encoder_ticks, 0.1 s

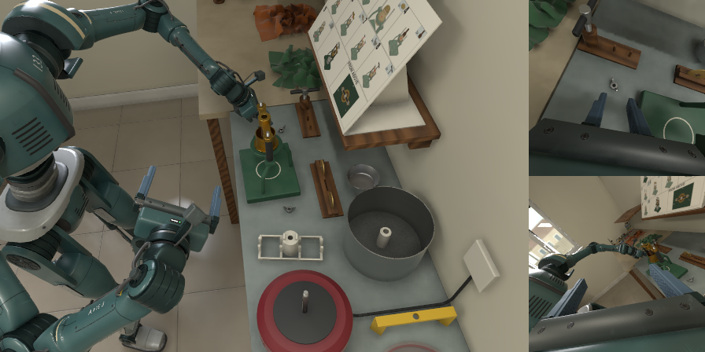R joints 40 37 -13 96 -58 85 -28, 454 -146 404, -8 98 -16, 90 0 -43, 110. L joints 58 60 -85 97 35 -56 -104, 533 363 83, 53 19 -83, 33 -94 0, 36. Torso joints 481. Base. Camera 676 -550 965, -11 61 -79, 99 11 -6
2501,2468,1897,3138,1387,3019,1734,110,2703,2732,1086,3155,2442,1407,867,36,481,0,0,2048

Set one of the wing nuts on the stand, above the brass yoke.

2501,2468,1898,3138,1387,3019,1734,110,2689,2706,1083,3099,2431,1436,868,36,481,0,0,2048
